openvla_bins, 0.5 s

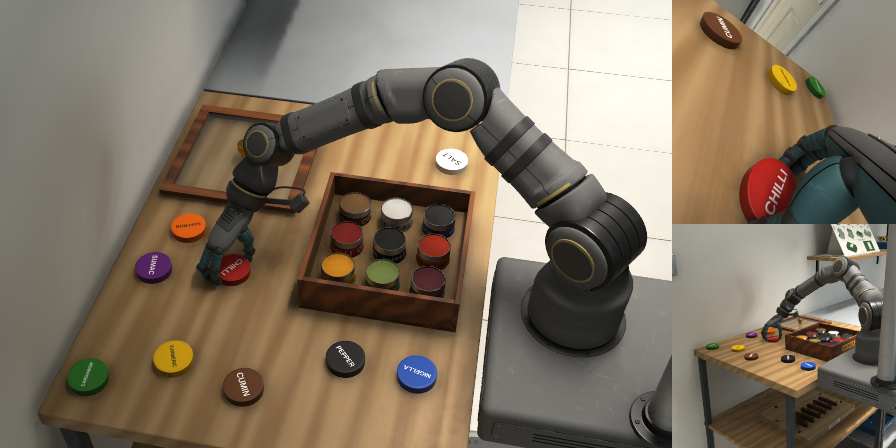R -168 70 1406, 1 70 72, -73 49 -47, 51, tips 13 6 105, 18 71 106, 3 70 105. Base. Camera 1887, -1 -70 -72

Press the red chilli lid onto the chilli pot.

143 95 99 128 128 128 113 128 130 127 128 125 128 129 126 128 128 128 128
